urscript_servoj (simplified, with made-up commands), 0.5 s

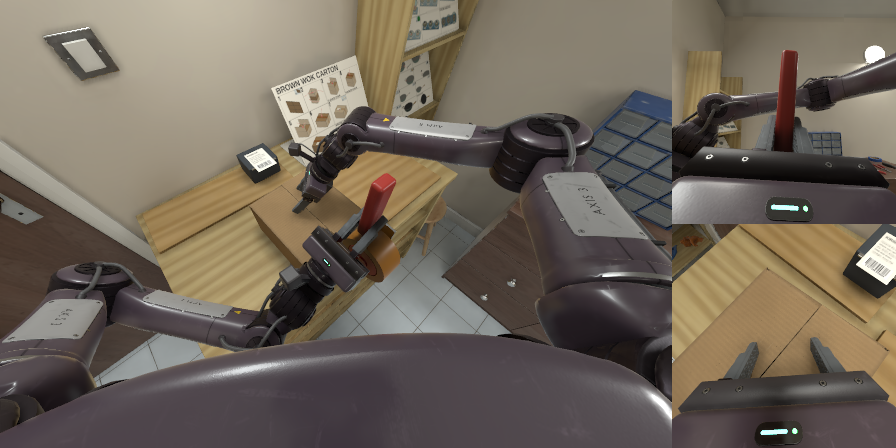R joints 88 22 -100 80 -46 13 70, 563 56 950, 9 56 -82, 99 -15 0, 75. L joints 52 34 -116 128 65 6 22, 338 -93 1148, 49 -72 49, -79 -60 -9, 22. Torso joints 755. Base. Head -6 56. Camera 125 -7 1454, 55 -6 -83, -10 -99 0
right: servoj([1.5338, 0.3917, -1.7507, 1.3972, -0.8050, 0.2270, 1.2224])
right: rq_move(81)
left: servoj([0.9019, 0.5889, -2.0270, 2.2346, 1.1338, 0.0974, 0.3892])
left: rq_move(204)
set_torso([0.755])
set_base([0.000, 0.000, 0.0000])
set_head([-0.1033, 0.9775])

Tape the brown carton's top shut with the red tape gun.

right: servoj([1.5312, 0.3857, -1.7600, 1.3883, -0.8090, 0.2244, 1.2165])
left: servoj([0.8620, 0.4254, -2.1412, 1.9878, 1.0932, 0.1994, 0.1081])
left: rq_move(254)
set_torso([0.754])
set_base([0.000, 0.000, 0.0001])
set_head([-0.1054, 0.9770])
